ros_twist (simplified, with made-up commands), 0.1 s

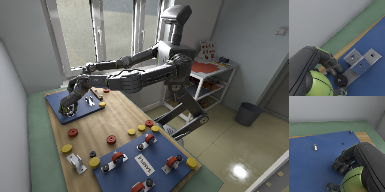R 708 8 49, 3 49 -87, 100 -1 2, 27, tips 15 26 125, 21 67 125, 4 68 125, -13 67 121, -28 70 109. L 672 227 48, 7 3 -100, -90 -43 -7, 28, tips 15 -25 125, 24 -69 125, 6 -68 125, -10 -40 66, -22 -39 60. Base. Camera 364 882 565, -16 -84 -52, -99 14 8

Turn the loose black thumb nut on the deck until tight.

right_twist: {linear: {x: 0.000, y: 0.000, z: 0.000}, angular: {x: 0.00, y: 0.00, z: 0.00}}
right_gripper: {position: 0.026}
right_thumb: {thumb_x: 0.000, thumb_y: 0.000, thumb_z: 0.000}
right_index: {index_x: 0.000, index_y: 0.000, index_z: 0.000}
right_middle: {middle_x: 0.000, middle_y: 0.000, middle_z: 0.000}
right_ring: {ring_x: 0.000, ring_y: 0.000, ring_z: 0.000}
right_little: {little_x: 0.000, little_y: 0.000, little_z: 0.000}
left_twist: {linear: {x: 0.006, y: -0.004, z: -0.004}, angular: {x: -0.07, y: 0.09, z: 0.00}}
left_gripper: {position: 0.028}
left_thumb: {thumb_x: 0.000, thumb_y: 0.000, thumb_z: 0.000}
left_index: {index_x: 0.000, index_y: 0.000, index_z: 0.000}
left_middle: {middle_x: 0.000, middle_y: 0.000, middle_z: 0.000}
left_ring: {ring_x: 0.000, ring_y: 0.000, ring_z: 0.000}
left_little: {little_x: 0.000, little_y: 0.000, little_z: 0.000}
cmd_vel: {linear: {x: 0.000, y: 0.000}, angular: {z: 0.00}}
